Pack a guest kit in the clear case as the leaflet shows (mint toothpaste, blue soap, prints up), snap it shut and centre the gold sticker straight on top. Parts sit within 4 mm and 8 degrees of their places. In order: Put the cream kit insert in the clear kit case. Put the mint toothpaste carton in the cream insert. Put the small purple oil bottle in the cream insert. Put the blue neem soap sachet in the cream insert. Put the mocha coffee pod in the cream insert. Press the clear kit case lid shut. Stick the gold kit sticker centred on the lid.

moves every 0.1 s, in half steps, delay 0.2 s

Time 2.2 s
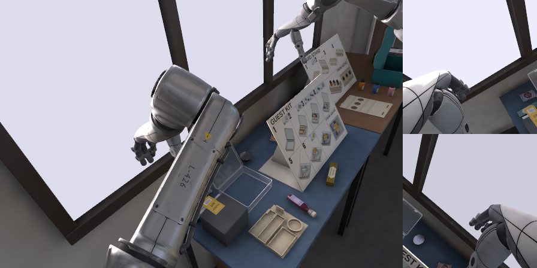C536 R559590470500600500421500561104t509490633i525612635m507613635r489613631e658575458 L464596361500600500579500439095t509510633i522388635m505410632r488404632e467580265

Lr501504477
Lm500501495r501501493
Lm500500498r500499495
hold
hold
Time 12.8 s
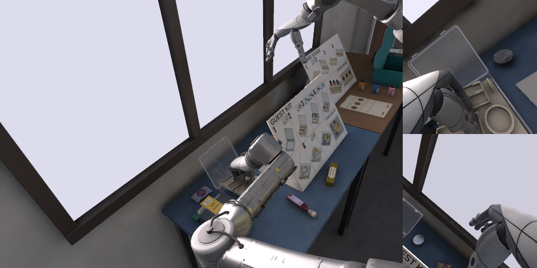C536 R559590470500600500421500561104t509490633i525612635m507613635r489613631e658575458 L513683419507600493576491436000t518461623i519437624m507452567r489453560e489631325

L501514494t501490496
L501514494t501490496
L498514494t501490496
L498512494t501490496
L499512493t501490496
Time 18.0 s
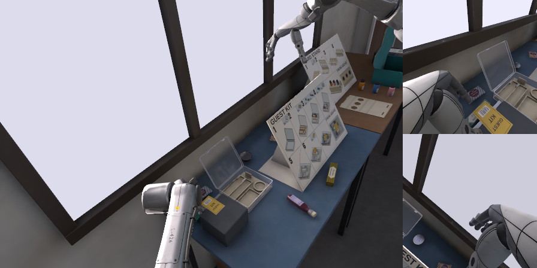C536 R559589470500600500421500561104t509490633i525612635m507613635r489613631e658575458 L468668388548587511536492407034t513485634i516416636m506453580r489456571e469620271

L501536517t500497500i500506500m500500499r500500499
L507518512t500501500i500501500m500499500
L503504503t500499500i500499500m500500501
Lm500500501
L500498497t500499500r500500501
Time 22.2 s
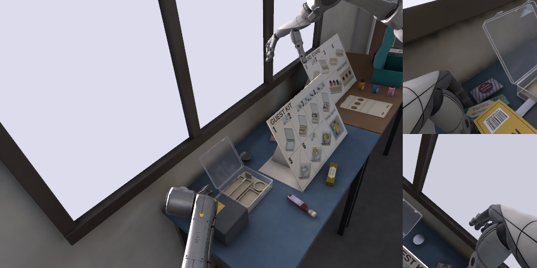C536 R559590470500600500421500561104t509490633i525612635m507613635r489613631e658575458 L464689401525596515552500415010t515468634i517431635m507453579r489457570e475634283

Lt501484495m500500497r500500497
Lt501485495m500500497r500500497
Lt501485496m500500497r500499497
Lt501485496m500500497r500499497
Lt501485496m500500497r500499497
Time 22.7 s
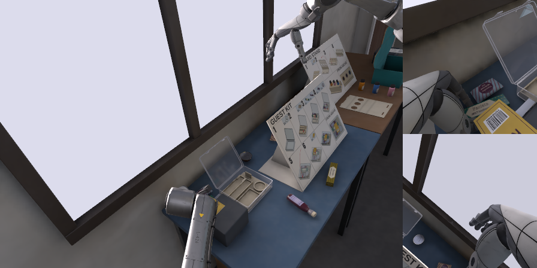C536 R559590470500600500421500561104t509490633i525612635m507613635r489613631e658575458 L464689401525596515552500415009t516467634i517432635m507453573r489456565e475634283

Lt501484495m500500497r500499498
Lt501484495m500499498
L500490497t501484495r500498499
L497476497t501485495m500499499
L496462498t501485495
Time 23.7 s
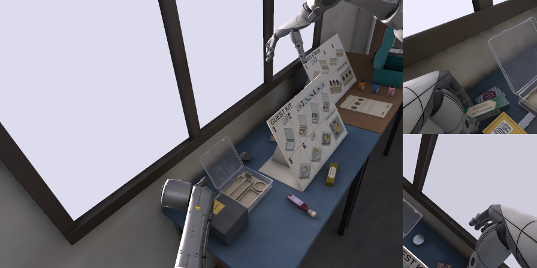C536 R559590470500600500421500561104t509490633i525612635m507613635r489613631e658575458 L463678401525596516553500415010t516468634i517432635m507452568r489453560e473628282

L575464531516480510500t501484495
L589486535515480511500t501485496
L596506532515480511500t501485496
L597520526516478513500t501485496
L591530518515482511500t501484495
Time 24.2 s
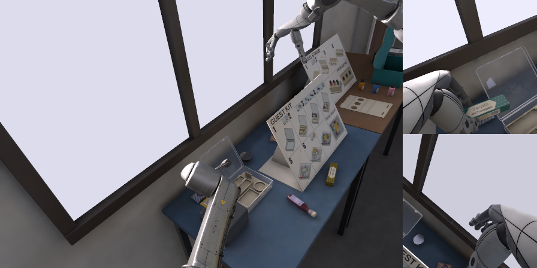C536 R559589470500600500421500561104t509490633i525612635m507613635r489613631e658575458 L477666408515595528564513424010t516467634i517432635m507452568r489453560e476634286

L583536509509488508500t501484495e550562529
L569538502505494503500t501484495e539544519
L550532498t501485495
L530522496500500500500t501485495
Lt501485496
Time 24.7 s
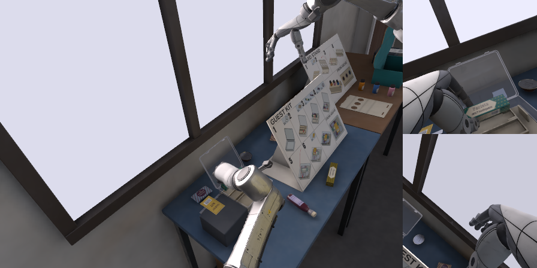C536 R559589470500600500421500561104t509490633i525612635m507613635r489613631e658575458 L500674413502592539572526436009t516467634i517432635m507452568r489453560e489653294

Lt501485496
Lt501485496
Lt501484495
L503506497t501484495
L503520497501498502500t501485495
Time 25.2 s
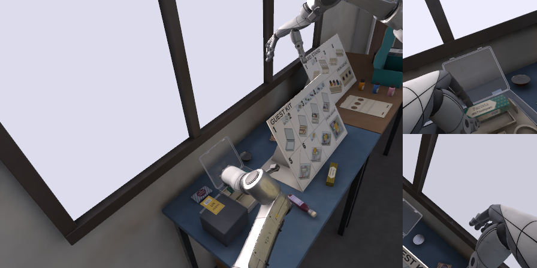C536 R559590470500600500421500561104t509490633i525612635m507613635r489613631e658575458 L503677413502592539572526436010t516468634i517432635m507452568r489453560e491655295

L503526497t501485496
L503526497t501485496
L502522496500498500500t501485496
L500518497t501484495
L500512497t501484495
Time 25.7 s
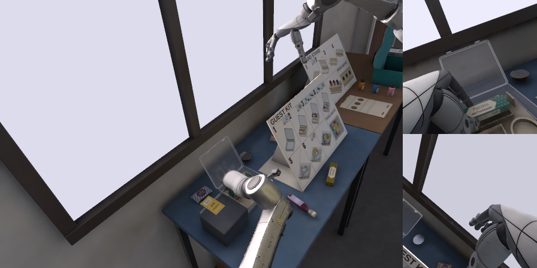C536 R559590470500600500421500561104t509490633i525612635m507613635r489613631e658575458 L504683413501592539573526437010t516468634i517432635m507452568r489453560e494658294

L502506496t501485495
L503502495t501485496
L502500496497500497500t501485496e492492506
L497502500487500487500t501485496
L491504505474500475500t501485495
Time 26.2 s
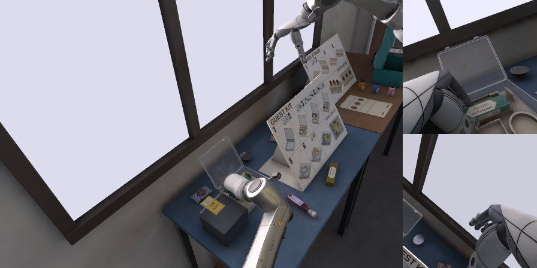C536 R559590470500600500421500561104t509490633i525612635m507613635r489613631e658575458 L504686413501592539573526437010t516468634i517432635m507452568r489453560e495660293

L491500508474500475500t500492498i501508498
L495496504t500501500i500501500
L498496501497500497500i500499500
L499494498
L499494498t500500499i500499500
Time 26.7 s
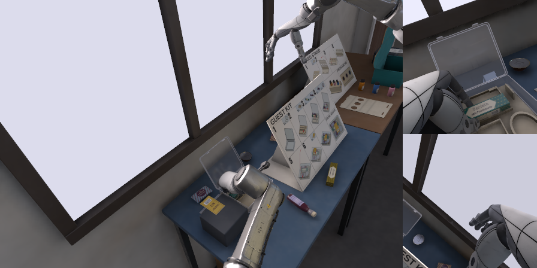C536 R559590470500600500421500561104t509490633i525612635m507613635r489613631e658575458 L503687414516596524575504435012t515469634i517431635m507452568r489453560e491654299

Lt500501500i500499500
Lt499503500i500497500
Li500498500
Lm500501504r500501503
L502490496i500499500m500501506r500503506
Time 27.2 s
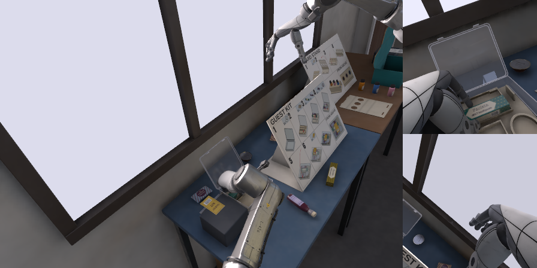C536 R559590470500600500421500561104t509490633i525612635m507613635r489613631e658575458 L503686414516596524576504435015t515471634i517428635m507452568r489453560e491654299

L500476497m500500506r500503507
L502462496500504500500t500501500i500498500m500500505r500502507
L506454495500510500500m500499504e480470504
L514452491500518503500m500500502r500500503e473466499
L523458484500528503500m500500502e474468490
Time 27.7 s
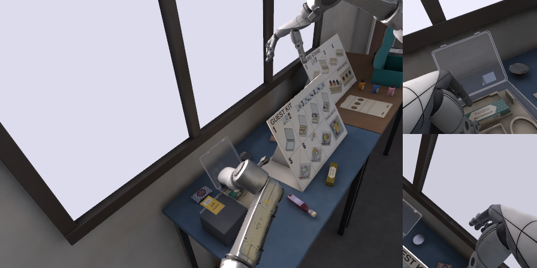C536 R559590470500600500421500561104t509490633i525612635m507613635r489613631e658575458 L504681414517596524574504433018t515473634i517425635m507453575r489457569e490652300

L532466482500534500500m500500502
L536472481500536500500m500500502
L539478478498536501500m500500502
L541482477498536501500
L542486478500536500500m500500501
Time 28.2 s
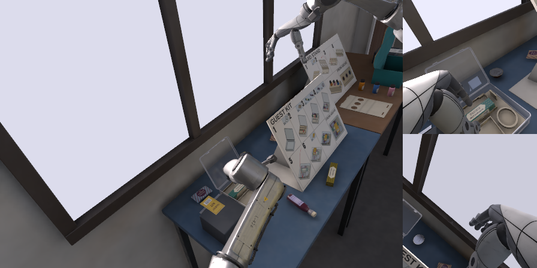C536 R559589470500600500421500561104t509490633i525612635m507613635r489613631e658575458 L511671409520596518552505415018t515473634i517425635m507453579r489457571e483644297

L543490477501538502500
L543492477501536502500
L543494477500536500500e485474494
L543498477500536500500e485472497
L543500477500536500500
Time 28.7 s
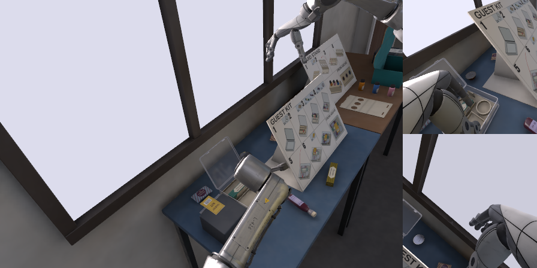C536 R559589470500600500421500561104t509490633i525612635m507613635r489613631e658575458 L523669404523597511520506402018t515473634i517425635m507453580r489457571e479639294

L546500477502536499500
L546502477502536499500
L545504479501536502500
L545508479501536502500
L545510479500536500500
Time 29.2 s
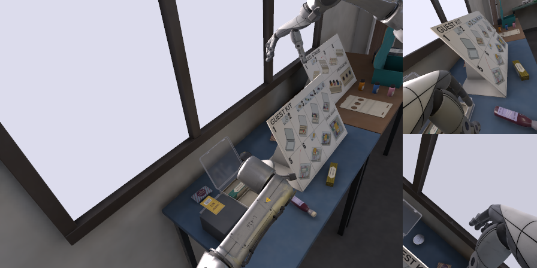C536 R559589470500600500421500561104t509490633i525612635m507613635r489613631e658575458 L536669398525597503486507401018t515473634i517425635m507453580r489457571e476633293

L542510478500536500500
L542512478502536499500
L543512480503536500500
L543514480501536502500
L543516480500536500500
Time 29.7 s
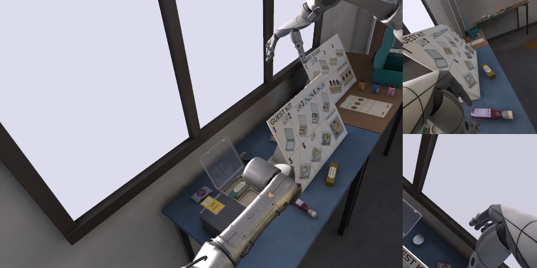C536 R559590470500600500421500561104t509490633i525612635m507613635r489613631e658575458 L548673392523597496453508412018t515473634i517425635m507453580r489457571e475628297

L542518481502536499500
L537518482502532499500
L536516483500528500500
L531514484501522502500
L523510487500514500500
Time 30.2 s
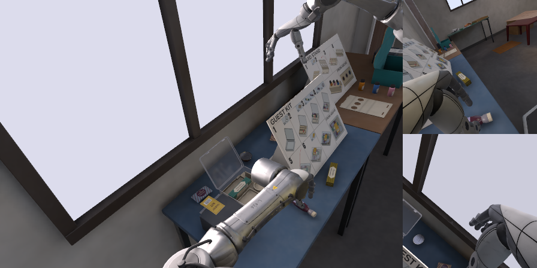C536 R559590470500600500421500561104t509490633i525612635m507613635r489613631e658575458 L559678387521597490427509432018t515473634i517425635m507453580r489457571e476625305

L511504494500506500500
hold
L500498497
hold
L500508497
L500526497500502500500
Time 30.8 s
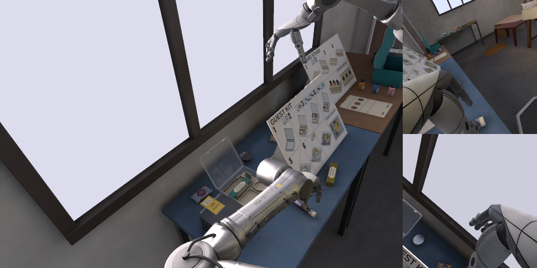C536 R559590470500600500421500561104t509490633i525612635m507613635r489613631e658575458 L562680385519598489421508439018t515473634i517425635m507453580r489457571e478625308

L499534496
L499530496
L500524497
L502522499
L500516497
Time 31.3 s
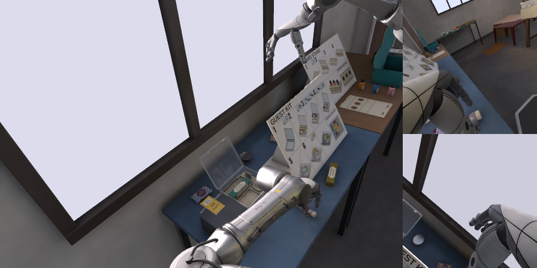C536 R559590470500600500421500561104t509490633i525612635m507613635r489613631e658575458 L562687385519597488421508439018t515473634i517425635m507453580r489457571e479629308

L500506497
hold
hold
Lt500498500i499503500
Lt501495500i500506500
Lt501492501i500509500
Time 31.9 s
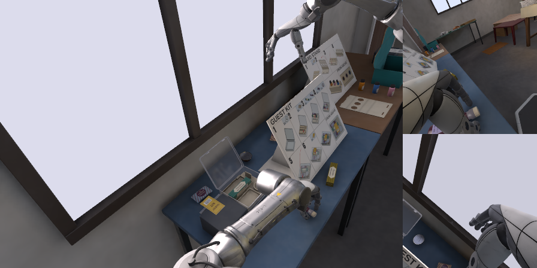C536 R559590470500600500421500561104t509490633i525612635m507613635r489613631e658575458 L562690385519597488421508439018t515473634i517425635m507453580r489457571e480631308

Lt502491501i501510500
Lt500499500i500502500
L500500497t500493498i501509498m500500499r500500499
Lt501485495i502515495m500500496r500500497
Lt502481493i504519493
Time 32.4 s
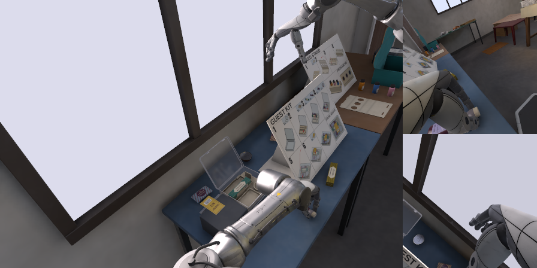C536 R559590470500600500421500561104t509490633i525612635m507613635r489613631e658575458 L562690385519597488421508439006t516466634i517434636m507453580r489457571e480631308

L500498497t502481493i503517493m500500497r500500497
Lt502481494i503519493m500500497r500500497
Lt502481494m500500497r500500497
Lt502481494m500500497r500499497
Lt502481494m500500497r500499497
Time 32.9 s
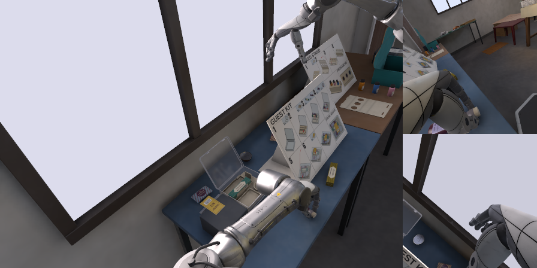C536 R559590470500600500421500561104t509490633i525612635m507613635r489613631e658575458 L562690385519597488421508439003t516464634i518436635m507452574r489457566e480631307

Lt502481494m500500497r500499497
Lt502481494m500500497r500499497
Lt502481493m500500497
Lt502481493m500499498r500499498
Lt502481493r500499499
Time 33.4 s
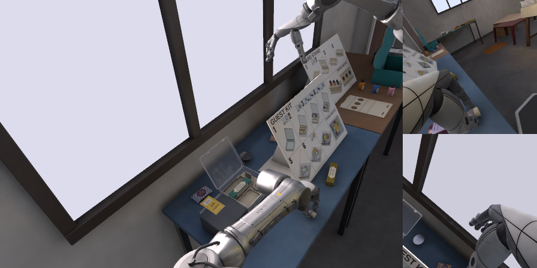C536 R559590470500600500421500561104t509490633i525612635m507613635r489613631e658575458 L562690385519597488421508439003t516464634i518436635m507452570r489455561e480631307

Lt502481493
L500490497t502481494r500499500
L499474498502498499500t502481494
L497464503502490499500t502481494e490480498
L491458508500478497500t502481493e490486488
L482456512500470497500t502481493e492500478
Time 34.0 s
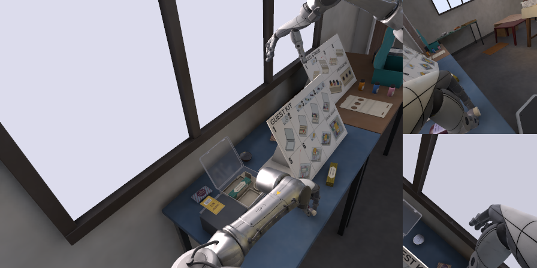C536 R559590470500600500421500561104t509490633i525612635m507613635r489613631e658575458 L562686385520597489422509438004t516464634i518436635m507451568r489453560e479630307

L473458517500466497500t503481493e494508474
L469464523502464496500t503481493e496512477
L466466525503462497500t503481493
L464468525502462499500t503482493
L462474526502462499500
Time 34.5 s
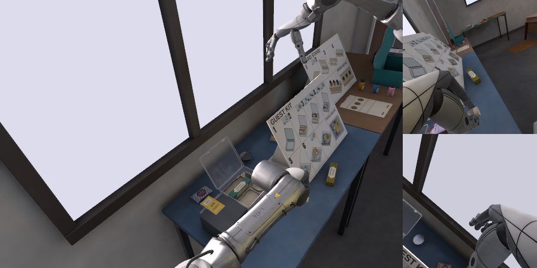C536 R559590470500600500421500561104t509490633i525612635m507613635r489613631e658575458 L555676391525597496445511417004t516464634i518436635m507451568r489453560e477629302

L460478528503462497500
L460480528503462497500
L459482529504462499500
L459486529503462500500
L459488529503462500500
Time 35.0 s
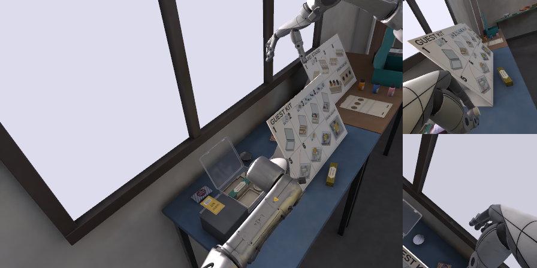C536 R559589470500600500421500561104t509490633i525612635m507613635r489613631e658575458 L544669400527596507478513403004t516464634i518436635m507451568r489453560e478635297

L457490530504462499500
L457494530504462499500
L457496530503462500500
L457498530503462500500
L459500532504462502500
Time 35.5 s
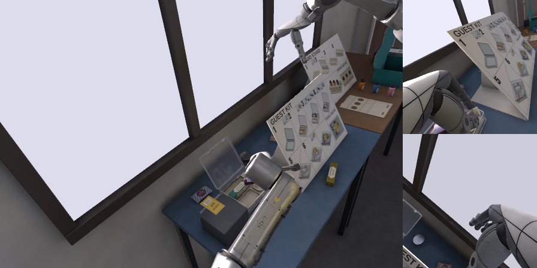C536 R559589470500600500421500561104t509490633i525612635m507613635r489613631e658575458 L532666409524595519515516402004t516464634i518436635m507451568r489453560e483643298

L459504532504462502500
L459506529504462502500
L459506529504462502500e527518530
L460510530503462503500e528514534
L463512531503462503500e532516536
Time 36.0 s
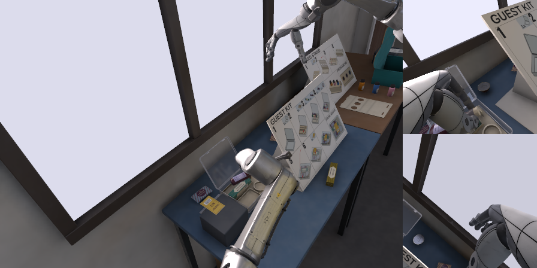C536 R559590470500600500421500561104t509490633i525612635m507613635r489613631e658575458 L520667418516594529548518414004t516464634i518436635m507451568r489453560e490650303

L465514529504464502500e532516536
L468514524503468503500
L474514519501474502500
L486508511501484502500
L494504502
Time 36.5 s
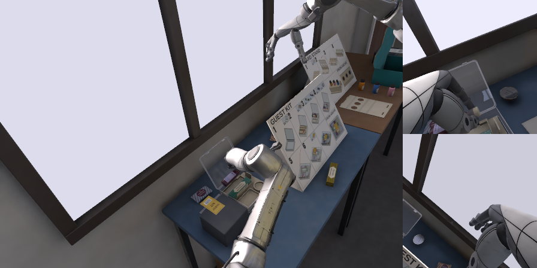C536 R559590470500600500421500561104t509490633i525612635m507613635r489613631e658575458 L509670427505594534573520435004t516464634i518436635m507451568r489453560e497654311

hold
hold
hold
L500500497506498498500
L499502496512496493500
L496504495518496488500
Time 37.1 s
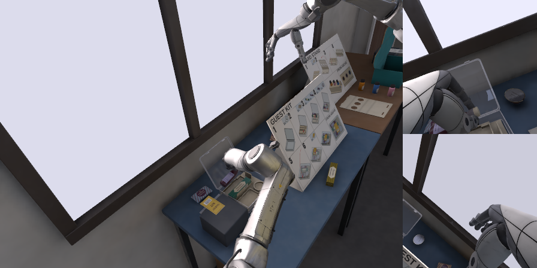C536 R559589470500600500421500561104t509490633i525612635m507613635r489613631e658575458 L508672428503594535576521439004t516464634i518436635m507451568r489453560e499655313

L496508495523496484500
L498520494520496486500
L499530496512498493500e512522477
L500532497506500498500
L499528498
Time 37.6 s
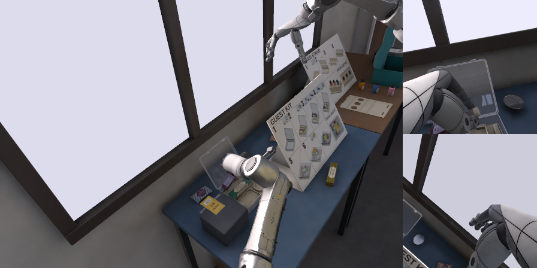C536 R559589470500600500421500561104t509490633i525612635m507613635r489613631e658575458 L507674428511586549581521445004t516464634i518436635m507451568r489453560e503662306

L500524497502500499500
L500516497t503486496i502515495
L500508497t501495499i500505499
Lt500501500i500499500
L502498496
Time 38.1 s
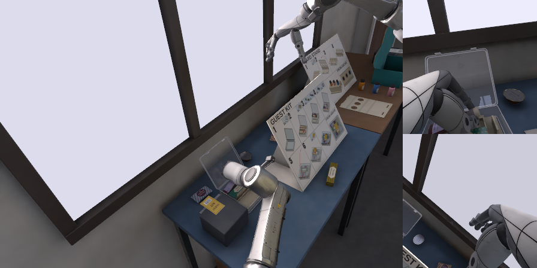C536 R559590470500600500421500561104t509490633i525612635m507613635r489613631e658575458 L507682428513585551581521445004t516464634i518436635m507451568r489453560e505666303

hold
Lt500501500i500499500
Lt500503500i500497500
Lt499504499i499496499
Lt499503500i499496500m500501503r500501503
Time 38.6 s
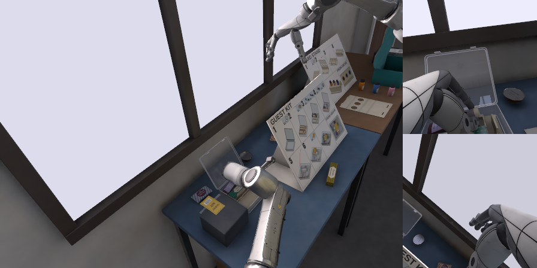C536 R559590470500600500421500561104t509490633i525612635m507613635r489613631e658575458 L507682428513585551581521446007t516466634i518434636m507451568r489453560e506666303

Lt500501500m500502505r500503506
Lm500501508r500503507
Lr500501505
L502498496r500500503
Lm499500502
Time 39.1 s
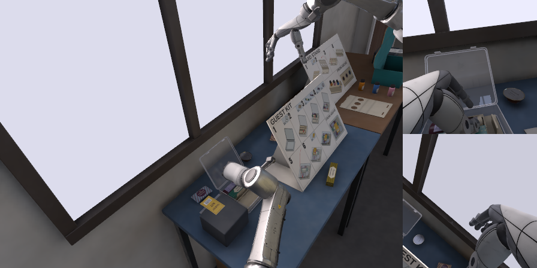C536 R559590470500600500421500561104t509490633i525612635m507613635r489613631e658575458 L507682428513585551581521446012t515469634i517429636m507453573r489456566e506666303

Lm499500502r500500502
Lm500500502
Lm500500502r500500502
Lt500500501m500500502
L500496497
L499484496
L498470494t500501500
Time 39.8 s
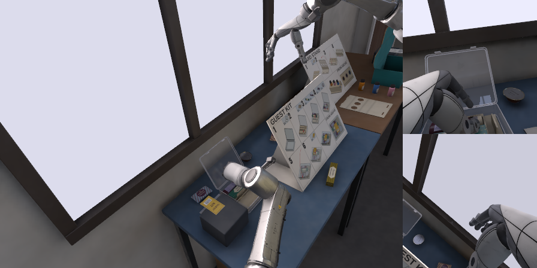C536 R559590470500600500421500561104t509490633i525612635m507613635r489613631e658575458 L507682428513585551581521446012t515469634i517429636m507453579r489456571e506666303

L482456478498500501500t499504500i499496500e472480495
L464444457496500501500t499507500i500493500e455470477
L448438444486502501500t499509500i500490500e440452477
L437436443474506506500t498510500i500489500e429430486
L424446452468508508500t499508500e427418493
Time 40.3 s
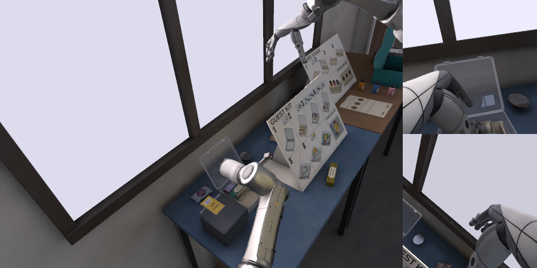C536 R559590470500600500421500561104t509490633i525612635m507613635r489613631e658575458 L503673423512586550581521445018t515473635i516425636m507453580r489456571e500662300

L414462462465510508500
L413500486464510509500
L419540512465510511500
L430564522469510513500
L438570520472510513500
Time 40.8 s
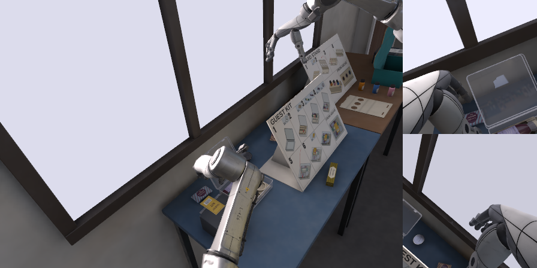C536 R559589470500600500421500561104t509490633i525612635m507613635r489613631e658575458 L482665412508597523576509435034t513484635i516414636m507453580r489456571e483643299

L451558507481508511500
L462538492489504506500
L477518491
L492506494
hold
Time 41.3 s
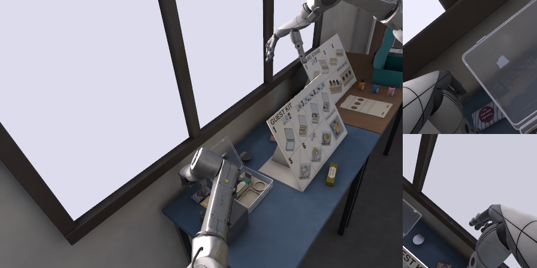C536 R559590470500600500421500561104t509490633i525612635m507613635r489613631e658575458 L466681415501600500570499428034t513484635i516414636m507453580r489456571e483638307

hold
L502498499
hold
L500504497e500496503
L502518499
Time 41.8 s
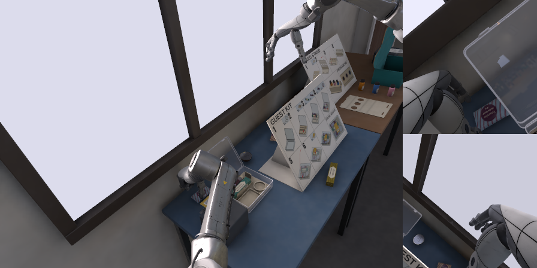C536 R559590470500600500421500561104t509490633i525612635m507613635r489613631e658575458 L465682414500600500570500428034t513484635i516414636m507453580r489456571e483638306

L500526500
L500526497
L500522497
L502520499
L502516496
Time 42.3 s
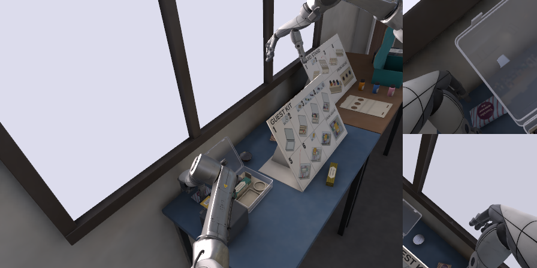C536 R559590470500600500421500561104t509490633i525612635m507613635r489613631e658575458 L465687414500600500570500428034t513484635i516414636m507453580r489456571e484640306

hold
hold
Lt501495500i500501500
Lt501492500i500505500
Li500508500
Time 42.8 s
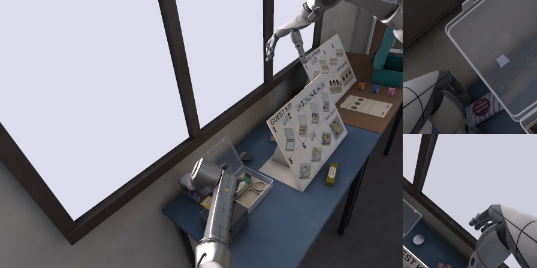C536 R559589470500600500421500561104t509490633i525612635m507613635r489613631e658575458 L465690414500600500570500428034t513484635i516414636m507453580r489456571e485641306

Lt501495500
Lt501496500i500506500
Lt500500499i500502499
Lt500495499i500507499m500500499r500500499
Lt501489498i501512498m500500497r500500497
Lt501484497i502515497m500500496
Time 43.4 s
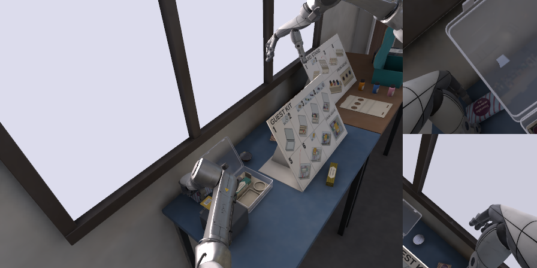C536 R559590470500600500421500561104t509490633i525612635m507613635r489613631e658575458 L465690414500600500570500428023t514477634i516421635m507453580r489456571e485641306

Lt501485497m500500496r500500497
Lt501484496i501515496m500500497r500500497
Lt501484497m500500497r500500497
Lt501484497m500500497r500499497
Lt501485497i502515497m500500497r500499497
